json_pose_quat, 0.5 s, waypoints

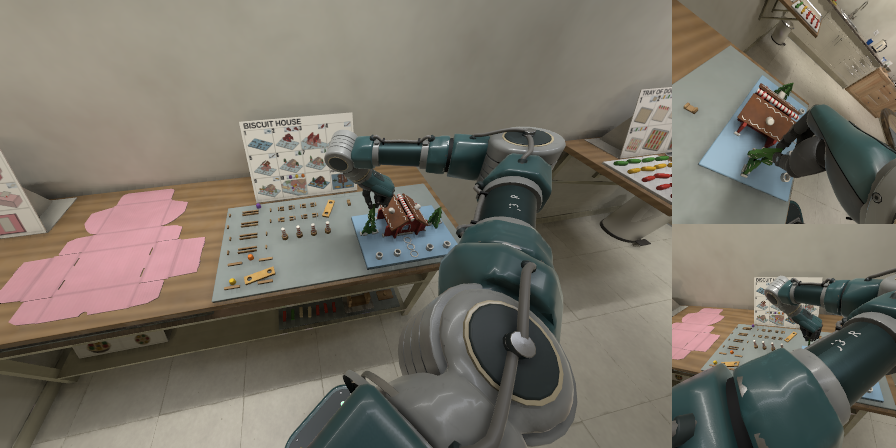R 386 -474 162, 0 0 -100, -56 -83 0, 0, tips 15 35 125, 16 53 126, 6 44 66, -10 42 58, -22 41 53. Base. Head -43 49. Camera 109 -59 631, 48 -45 -75, -68 -73 0
{"arm": {"position": [0.386, -0.474, 0.162], "rotation": [0.000, -0.955, 0.295, 0.002], "gripper": 0.000, "thumb": [0.015, 0.035, 0.125], "index": [0.016, 0.053, 0.126], "middle": [0.006, 0.044, 0.066], "ring": [-0.010, 0.042, 0.058], "little": [-0.022, 0.041, 0.053]}, "base": [0.000, 0.000, 0.000], "head": [-0.750, 0.849]}

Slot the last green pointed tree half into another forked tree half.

{"arm": {"position": [0.385, -0.474, 0.148], "rotation": [-0.003, -0.956, 0.293, 0.000], "thumb": [0.016, 0.044, 0.122], "index": [0.017, 0.046, 0.124], "ring": [-0.010, 0.041, 0.059], "little": [-0.021, 0.041, 0.053]}, "base": [0.000, 0.000, -0.001], "head": [-0.748, 0.849]}
